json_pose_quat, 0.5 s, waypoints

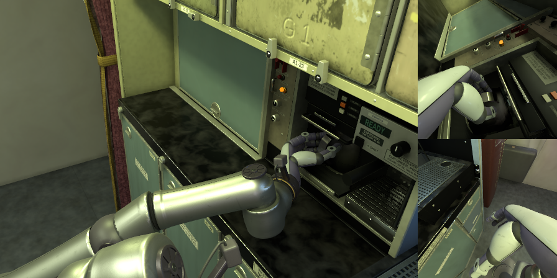R 339 -247 53, 45 29 -84, -5 -94 -35, 106, tips 16 -12 136, 28 115 137, 6 116 138, -18 116 134. L 786 -29 127, 93 -32 21, -35 -93 14, 30, tips 17 -28 137, 25 -75 138, 6 -75 138, -15 -81 133. Camera 133 -429 586, 52 67 -53, 79 -61 2
{"right": {"position": [0.339, -0.247, 0.053], "rotation": [0.167, -0.958, 0.065, -0.225], "gripper": 0.106, "thumb": [0.016, -0.012, 0.136], "index": [0.028, 0.115, 0.137], "middle": [0.006, 0.116, 0.138], "ring": [-0.018, 0.116, 0.134]}, "left": {"position": [0.786, -0.029, 0.127], "rotation": [0.183, 0.627, -0.058, 0.755], "gripper": 0.030, "thumb": [0.017, -0.028, 0.137], "index": [0.025, -0.075, 0.138], "middle": [0.006, -0.075, 0.138], "ring": [-0.015, -0.081, 0.133]}}

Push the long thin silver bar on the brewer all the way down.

{"left": {"position": [0.737, -0.010, 0.127], "rotation": [0.151, 0.646, -0.095, 0.743], "index": [0.024, -0.075, 0.138], "middle": [0.005, -0.075, 0.138], "ring": [-0.014, -0.076, 0.134]}}
